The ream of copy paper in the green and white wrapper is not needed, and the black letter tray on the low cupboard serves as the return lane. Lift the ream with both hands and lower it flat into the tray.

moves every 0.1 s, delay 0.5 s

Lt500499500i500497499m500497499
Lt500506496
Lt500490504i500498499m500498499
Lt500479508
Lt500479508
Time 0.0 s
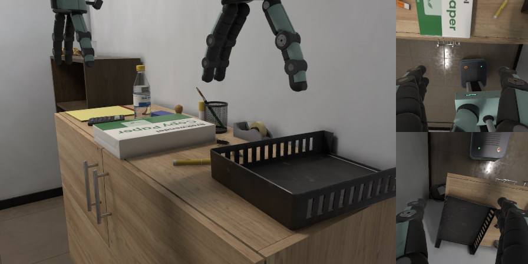C514 R521509391500600500436500577153t500408677i515590678m485590678e457439330 L419505476500600500564500424152t500592677i515409678m485409678e334428450

Lt500476506
Lt500472503
Lt500472502
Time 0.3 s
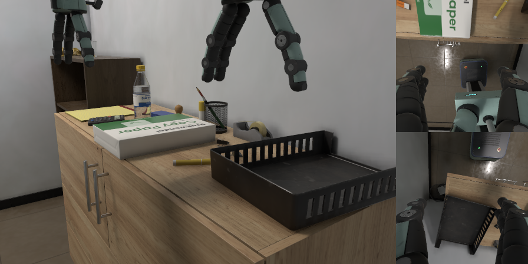C514 R521509391500600500436500577153t500408677i515590678m485590678e457439330 L419505476500600500564500424152t500594675i515407677m485407677e334428450

Lt500473500
Lt500473497
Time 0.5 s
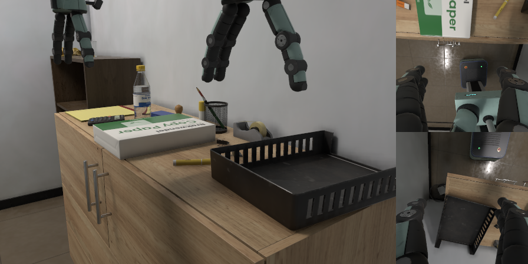C514 R521509391500600500436500577153t500408677i515590678m485590678e457439330 L419505476500600500565500424150t500580681i515407677m485407677e334428450

Lt500474495
Lt500474493
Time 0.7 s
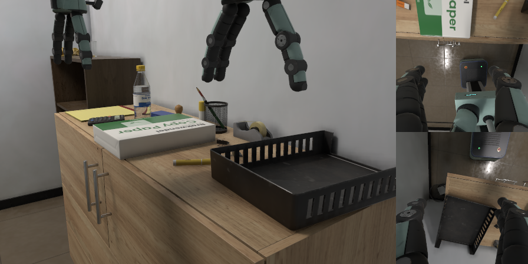C514 R521509391500600500436500577153t500408677i515590678m485590678e457439330 L419505476500600500565500424133t500562685i515407677m485407677e334428450

Lt500475490
Rt500501500i500498500m500498500 Lt500476489
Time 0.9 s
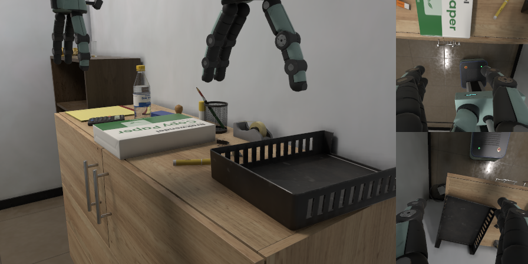C514 R521509391500600500436500577153t500408677i515590678m485590678e457439330 L419505476500600500565500424119t500548686i515407677m485407677e334428450

Rt500494496i500501498m500501498 Lt500477487
Rt500509503i500501498m500501498 Lt500479485
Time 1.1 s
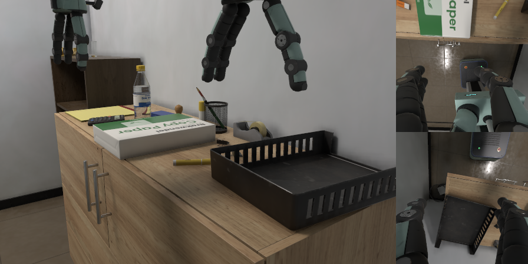C514 R521509391500600500436500577153t500408677i515590678m485590678e457439330 L419505476500600500565500424098t500528683i515407677m485407677e334428450

Rt500521507i500499499m500499499 Lt500480484
Rt500521508i500496501m500496501 Lt500482482
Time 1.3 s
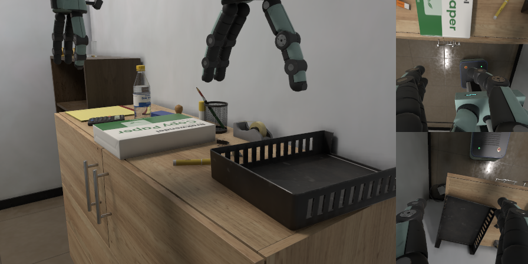C514 R521509391500600500436500577153t500408677i515590678m485590678e457439330 L419505476500600500565500424087t500516680i515407677m485407677e334428450

Rt500524506i500494501m500494501 Lt500484481
Rt500528503i500495501m500495501 Lt500489483
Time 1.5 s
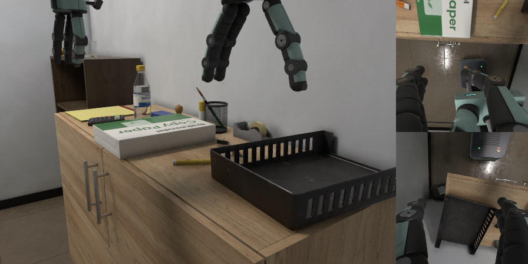C514 R521509391500600500436500577153t500408676i515589678m485589678e457439330 L419505476500600500565500424068t500498671i515407677m485407677e334428450

Rt500528501i500495500m500495500 Lt500493485
Rt500527499i500496500m500496500 Lt500497491
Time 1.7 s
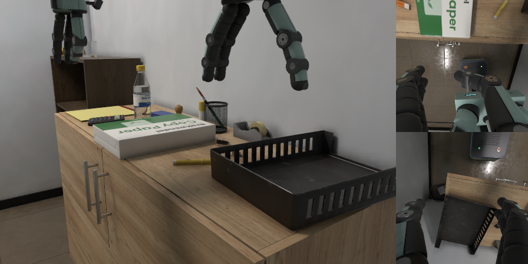C514 R521509391500600500436500577153t500410677i515590677m485590677e457439330 L419505476500600500565500424058t500488664i515407677m485407677e334428450

Rt500527496 Lt500498496
Rt500527494i500499500m500499500
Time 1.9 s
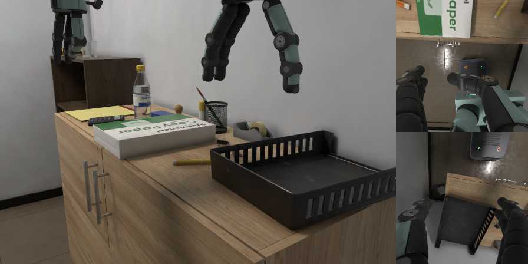C514 R521509391500600500436500577135t500429683i515586678m485586678e457439330 L419505476500600500565500424045t500474650i515407677m485407677e334428450

Rt500526492 Lt500500499
Rt500525490 Lt500500497
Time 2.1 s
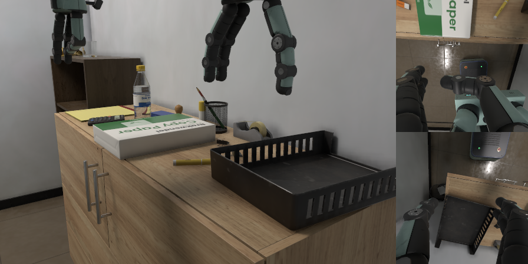C514 R521509391500600500436500577113t500448685i515583678m485583678e457439330 L419505476500600500565500424039t500469640i515407677m485407677e334428450

Rt500524488 Lt500500496
R498500501500502500500t500522487 L500500502t500500496
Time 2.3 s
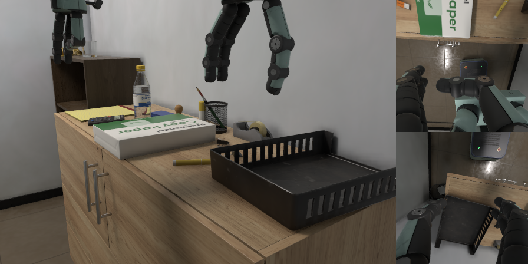C514 R521509391500600500436500577099t500459684i515581678m485581678e457439330 L419505476500600500565500424038t500468636i515407677m485407677e334428450

R496501503501506499500t500521485 L501501504500500499500
R490504509502512499500t500519483 L503502509500501497500
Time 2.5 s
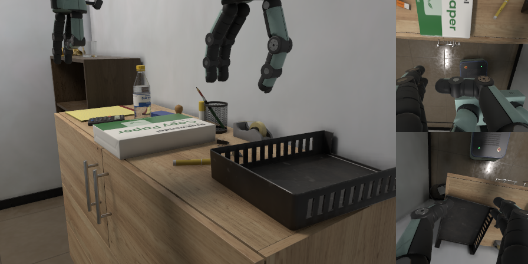C514 R521509391500600500436500577078t500480679i515580678m485580678e457439330 L419505476500600500565500424038t500467635i515407677m485407677e334428450

R483506514503519498500t500518482 L505503514500502495500t500500499
R478509520503525498500t500516481 L507505518500502494500
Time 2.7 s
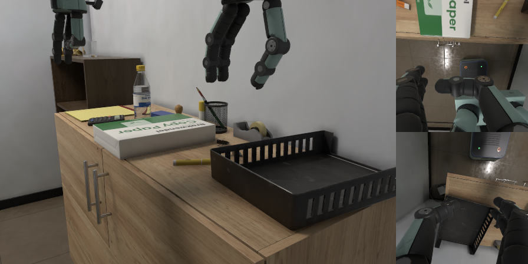C514 R521509391500600500436500577066t500492675i515580678m485580678e457439330 L419505476500600500565500424038t500467634i515407677m485407677e334428450

R475510524504528498500t500512483e483490505 L508507521500502494500t500500499
R473512528505529498500e479488510 L508507522499502493500t500500499
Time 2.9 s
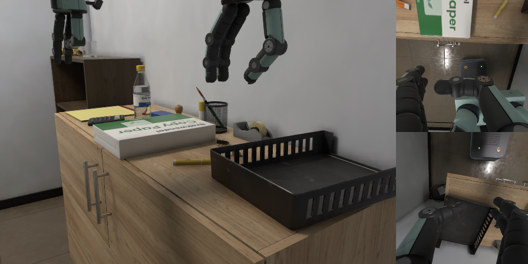C514 R521509391500600500438500578053t500506666i515580678m485580678e456439330 L419505477500600500564500424037t500467631i515407677m485407677e334428450

R472513531506529498500t500503494e479489512 L507507523500502493500
R473513531506529499500t500502496e482491514 L507508523500502493500
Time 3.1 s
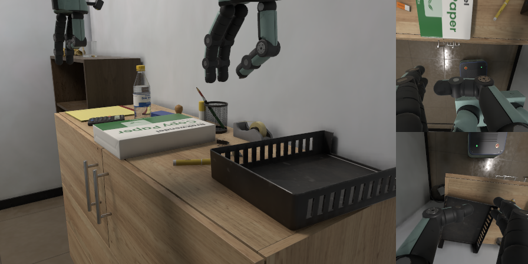C514 R519510393501600502446499584040t500518656i515580678m485580678e454438329 L420506479503600500564498423038t500467630i515407677m485407677e334429451

R474513532506528499500t500500493e484493516 L508509522500502493500
R475514534507528500500t500498498e487496516 L508509521500502493500
